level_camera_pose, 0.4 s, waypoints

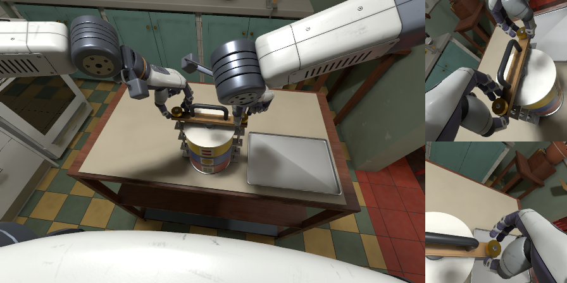R 78 360 323, 0 100 0, 53 0 85, 35, tips 15 22 124, 24 71 125, 7 72 126, -10 40 62, -22 40 55. L -96 359 345, 0 100 0, -81 0 -59, 35, tips 15 -22 125, 24 -72 126, 6 -71 125, -10 -40 65, -21 -40 59. Base. Head 7 56. Camera 602, 0 83 56, 100 0 0
R520590331500600500553500585035t500500500i500500500m500500500r500500500l500500500 L476590336500600500419500441035t500500500i500500500m500500500r500500500l500500500 B500500500 E500500

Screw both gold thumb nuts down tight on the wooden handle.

R520590331501600500480500598034i500501500r500500503l501498503 L476590336500600500475499403035i501500500l500500501 E501500
